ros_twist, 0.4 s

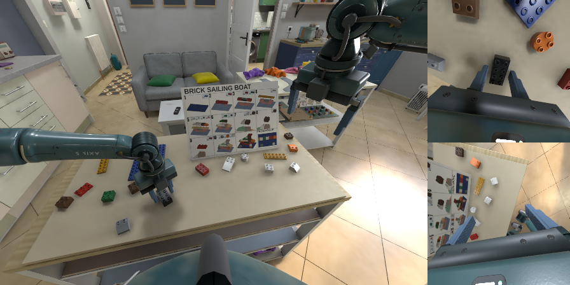R 452 -252 299, 13 -17 -98, -80 -60 0, 110. L 400 171 38, -1 -1 -100, 62 -79 0, 45. Base. Head 0 40. Camera 114 0 504, 76 0 -64, 0 -100 0

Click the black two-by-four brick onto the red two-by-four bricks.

right_twist: {linear: {x: 0.000, y: 0.000, z: 0.000}, angular: {x: 0.00, y: 0.00, z: 0.00}}
right_gripper: {position: 0.110}
left_twist: {linear: {x: 0.000, y: 0.001, z: -0.008}, angular: {x: 0.00, y: 0.00, z: 0.00}}
left_gripper: {position: 0.045}
cmd_vel: {linear: {x: 0.000, y: 0.000}, angular: {z: 0.000}}
head: {pan: 0.00, tilt: 0.00}
